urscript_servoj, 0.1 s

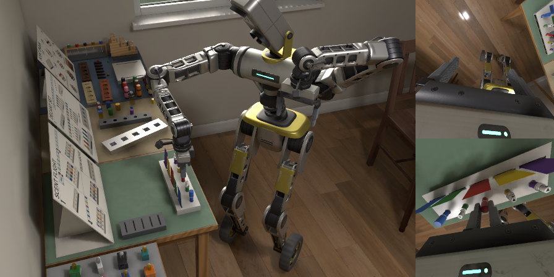R joints 82 36 -97 93 -97 79 105, 465 -153 870, 0 0 -100, -73 -68 0, 17. L joints -16 136 44 111 138 -90 46, 336 222 1191, 0 0 -100, 0 -100 0, 110. Torso joints 419. Base. Camera 1532 627 2015, -68 -43 -60, -53 85 0
servoj([1.4354, 0.6330, -1.6916, 1.6252, -1.6919, 1.3731, 1.8276]) # right
rq_move(215) # right
servoj([-0.2781, 2.3808, 0.7640, 1.9324, 2.4085, -1.5673, 0.7946]) # left
rq_move(0) # left
set_torso([0.419])
set_base([0.000, 0.000, 0.0000])

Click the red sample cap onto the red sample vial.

servoj([1.4515, 0.6416, -1.6837, 1.6448, -1.6792, 1.3925, 1.8344]) # right
rq_move(255) # right
servoj([-0.2755, 2.3800, 0.7649, 1.9318, 2.4100, -1.5703, 0.7947]) # left
set_base([0.000, 0.000, -0.0001])
